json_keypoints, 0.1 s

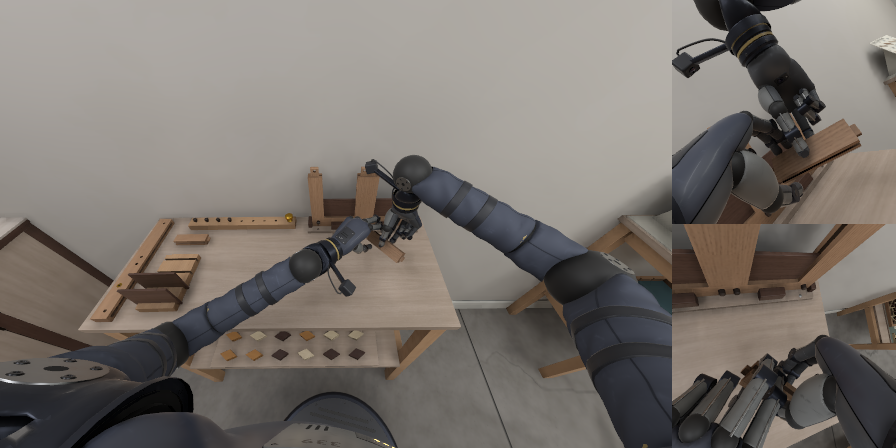R 530 -35 138, -40 28 -87, 73 -48 -49, 18, tips 15 30 125, 24 63 126, 6 63 126, -10 42 57, -22 42 52. L 539 -4 133, 55 -47 -69, -58 37 -72, 42, tips 15 -18 125, 24 -76 126, 6 -75 125, -10 -42 60, -22 -40 54. Base. Head 12 47. Camera 128 17 617, 67 14 -73, 21 -98 0
{"right": {"points": [578.1, -68.6, 242.7, 515.7, -26.3, 147.4, 543.4, -44.4, 128.8], "thumb": [15.5, 29.9, 124.6], "index": [23.8, 63.2, 125.8], "middle": [6.5, 62.5, 125.8], "ring": [-9.8, 41.5, 56.9], "little": [-21.8, 41.6, 51.5]}, "left": {"points": [472.3, 52.4, 215.9, 520.7, 7.6, 110.9, 556.9, -15.8, 156.1], "thumb": [14.6, -18.1, 124.7], "index": [24.2, -75.7, 125.8], "middle": [5.8, -75.4, 125.2], "ring": [-10.2, -41.6, 59.6], "little": [-21.9, -40.2, 54.2]}, "base": [0.0, 0.0, 0.000], "head": [0.209, 0.821]}

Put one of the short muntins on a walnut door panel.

{"right": {"points": [578.1, -68.7, 242.8, 521.1, -29.9, 143.9, 538.0, -40.9, 132.5], "thumb": [16.5, 44.5, 120.5], "index": [22.8, 56.5, 123.9], "middle": [6.0, 54.5, 122.8], "ring": [-10.6, 42.2, 56.2], "little": [-21.2, 40.7, 52.1]}, "left": {"points": [472.3, 52.4, 216.0, 520.4, 7.8, 110.6, 557.2, -16.0, 156.6], "thumb": [14.7, -16.9, 124.7], "index": [24.2, -76.7, 125.8], "middle": [5.8, -76.3, 125.0], "ring": [-10.2, -40.8, 64.0], "little": [-21.7, -39.6, 57.8]}, "head": [0.211, 0.820]}
